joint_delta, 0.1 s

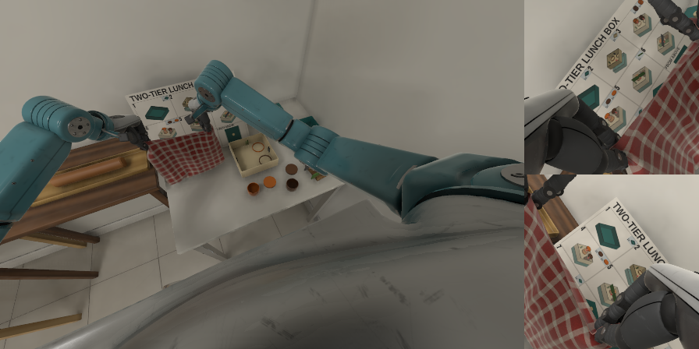R joints 53 5 -42 81 22 -80 23, 577 -24 1004, 0 0 -100, 94 35 0, 0, tips 15 41 125, 21 49 125, 5 48 125. L joints 59 35 -54 91 46 -69 26, 577 169 1005, 0 0 -100, -94 34 0, 0, tips 14 -40 125, 22 -49 125, 2 -48 126. Torso joints 388. Base. Head -23 59. Camera 105 -26 1428, 47 -20 -86, -39 -92 0

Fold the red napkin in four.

R485510498547495474514500t504528487i498481491m500491495 L489517504543496486520500t505471487i498517491m503508495
